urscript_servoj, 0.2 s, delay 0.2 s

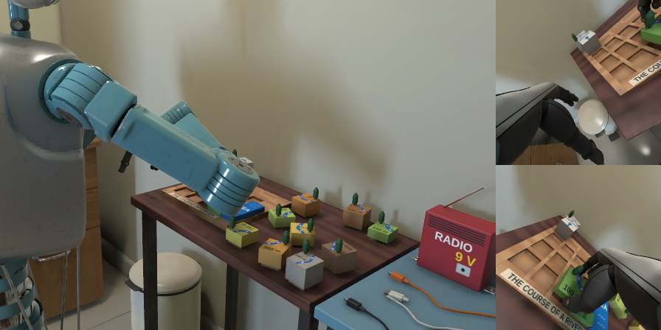R joints 54 48 -58 132 26 -95 73, 468 -195 60, 0 0 -100, 99 -13 0, 30, tips 15 16 124, 15 77 125, 6 44 63. L joints 27 -11 -32 121 -18 -115 22, 435 44 58, -17 0 -99, -99 0 17, 96, tips 15 12 123, 21 -106 124, 4 -106 125. Torso joints 215. Base. Camera -431 -1052 559, 73 60 -33, 64 -76 5
servoj([0.9492, 0.8418, -1.0175, 2.3113, 0.4614, -1.6567, 1.2744]) # right
rq_move(175) # right
set_thumb([0.015, 0.016, 0.124]) # right
set_index([0.015, 0.077, 0.125]) # right
set_middle([0.006, 0.044, 0.063]) # right
servoj([0.4723, -0.1986, -0.5553, 2.1114, -0.3102, -2.0105, 0.3873]) # left
rq_move(0) # left
set_thumb([0.015, 0.012, 0.123]) # left
set_index([0.021, -0.106, 0.124]) # left
set_middle([0.004, -0.106, 0.125]) # left
set_torso([0.215])
set_base([0.000, 0.000, 0.0000])

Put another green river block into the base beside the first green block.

servoj([0.9316, 0.8451, -1.0263, 2.3045, 0.4409, -1.6391, 1.2762]) # right
rq_move(216) # right
set_thumb([0.016, 0.032, 0.121]) # right
set_index([0.017, 0.060, 0.122]) # right
